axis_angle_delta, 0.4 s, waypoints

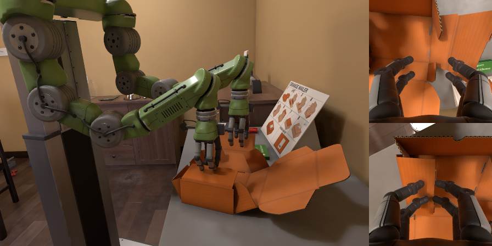R 495 -31 906, 3 -3 -100, 7 100 -3, 20, tips 19 -19 144, 18 17 144, -18 11 142, -18 -10 142. L 561 147 931, -1 -5 -100, 4 100 -5, 69, tips 18 43 147, 18 -43 146, -18 -43 147, -18 43 147. Base. Camera 685 -691 1255, -36 89 -29, 93 35 -7

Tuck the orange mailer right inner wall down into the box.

right position: 0.0 -0.2 2.0; rotation: 0.15 -0.61 -0.77 0.1; gripper: 3.3; thumb: 0.0 -0.7 0.2; index: 0.0 0.9 0.2; middle: 0.0 1.5 0.4; ring: 0.0 -1.8 0.4
left position: 0.0 0.0 0.0; gripper: 7.0; thumb: 0.0 -0.1 0.0; index: 0.0 0.0 0.0; middle: 0.0 -0.1 0.0; ring: 0.0 0.0 0.0
base: 0.0 0.0 0.0
